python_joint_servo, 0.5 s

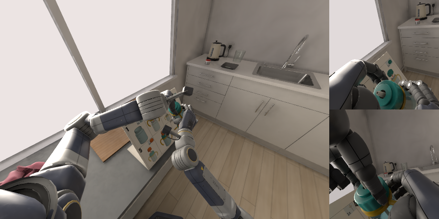R joints 5 22 -55 111 -51 -63 102, 533 18 263, 80 47 -39, 61 -58 54, 52, tips 15 14 124, 21 82 125, 4 82 125, -12 79 122, -27 76 109. L joints 26 79 -65 114 33 -96 94, 520 37 302, 36 -36 -86, -91 -33 -24, 51, tips 15 -13 124, 24 -79 125, 6 -80 125, -9 -40 59, -21 -40 53. Torso joints 537. Base. Head 10 40. Camera 117 14 628, 75 13 -65, 17 -99 0
right.servo_j([0.091, 0.383, -0.958, 1.941, -0.896, -1.096, 1.777])
right.gripper.move(0.052)
right.move_thumb(0.015, 0.014, 0.124)
right.move_index(0.021, 0.082, 0.125)
right.move_middle(0.004, 0.082, 0.125)
right.move_ring(-0.012, 0.079, 0.122)
right.move_little(-0.027, 0.076, 0.109)
left.servo_j([0.453, 1.374, -1.138, 1.992, 0.575, -1.679, 1.633])
left.gripper.move(0.051)
left.move_thumb(0.015, -0.013, 0.124)
left.move_index(0.024, -0.079, 0.125)
left.move_middle(0.006, -0.080, 0.125)
left.move_ring(-0.009, -0.040, 0.059)
left.move_little(-0.021, -0.040, 0.053)
torso.move(0.537)
base.move(0.000, 0.000, 0.000)
head.move(0.167, 0.701)

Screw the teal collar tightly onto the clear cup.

right.servo_j([0.311, 0.445, -0.960, 2.033, -0.313, -0.965, 1.341])
right.gripper.move(0.038)
right.move_thumb(0.018, 0.056, 0.110)
right.move_index(0.020, 0.057, 0.121)
right.move_middle(0.005, 0.068, 0.122)
right.move_ring(-0.012, 0.075, 0.122)
left.servo_j([0.789, 1.346, -1.225, 1.997, 0.890, -0.965, 0.769])
left.gripper.move(0.036)
left.move_thumb(0.018, -0.055, 0.112)
left.move_index(0.022, -0.058, 0.121)
left.move_middle(0.006, -0.059, 0.119)
left.move_ring(-0.010, -0.042, 0.056)
left.move_little(-0.021, -0.041, 0.051)
head.move(0.164, 0.701)
